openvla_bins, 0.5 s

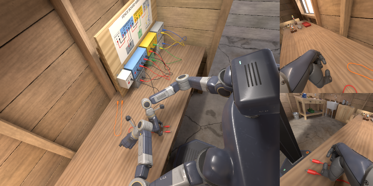R 161 265 1027, 58 51 64, -11 82 -56, 11, tips 17 29 106, 17 65 108, 6 44 74, -10 40 66, -21 39 59. L -94 311 956, -17 29 94, 68 -66 32, 10, tips 18 -29 106, 17 -65 108, 7 -43 74, -10 -40 66, -21 -39 59. Base. Camera 1047, -16 -57 -81

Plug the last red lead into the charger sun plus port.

156 141 142 124 116 112 30 128 128 128 128 128 128 128 128 128 128 128 128 128 128 128 128 128 128 128 128 128 28 128 128 128 128 128 128 128 128 128 128 128 128 128 128 128 128 128 128
